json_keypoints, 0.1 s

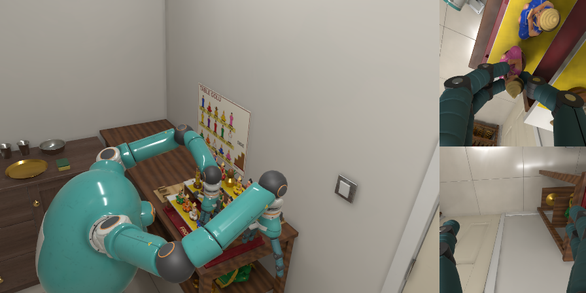R 441 -442 1205, 1 1 -100, -24 97 0, 126, tips 0 -75 145, 12 75 146, -12 74 146. L 408 -49 999, 1 0 -100, 81 58 1, 9, tips 0 14 145, 12 -12 147, -12 -13 146. Base. Camera 66 -1087 1907, 29 84 -45, 95 -30 5
{"right": {"points": [439.9, -443.0, 1324.6, 458.4, -513.3, 1204.3, 423.7, -371.4, 1204.8], "thumb": [0.0, -75.2, 145.3], "index": [11.5, 74.6, 146.4], "middle": [-11.5, 74.3, 146.5]}, "left": {"points": [407.6, -49.4, 1118.6, 420.1, -40.4, 998.7, 396.6, -57.3, 998.5], "thumb": [0.0, 13.6, 145.0], "index": [11.5, -11.8, 146.8], "middle": [-11.5, -13.2, 146.2]}, "base": [0.0, 0.0, 0.000]}

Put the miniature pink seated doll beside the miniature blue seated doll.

{"right": {"points": [439.4, -443.3, 1324.7, 457.9, -513.6, 1204.4, 423.2, -371.6, 1204.9], "thumb": [0.0, -75.9, 144.8], "index": [11.5, 74.5, 146.5], "middle": [-11.5, 74.2, 146.5]}, "left": {"points": [409.4, -48.6, 1107.6, 418.6, -42.3, 987.7, 402.4, -53.9, 987.5], "thumb": [0.0, 3.3, 140.8], "index": [11.5, -3.7, 144.0], "middle": [-11.5, -6.6, 143.9]}, "base": [0.1, 0.0, 0.000]}
